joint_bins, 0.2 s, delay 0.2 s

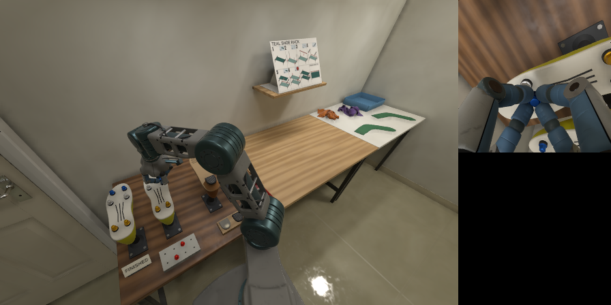R joints 22 -66 22 86 15 60 -83, 585 219 243, 23 3 -97, -38 92 -6, 10, tips 0 -15 156, 16 0 156, 0 14 156, -15 0 156. Torso joints 582. Base. Camera 19 130 794, 71 -30 -64, -39 -92 0

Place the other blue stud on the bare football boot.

99 175 162 71 112 166 109 0 128 128 128 128 128 128 128 128 128 128 128 128 128 128 128 128
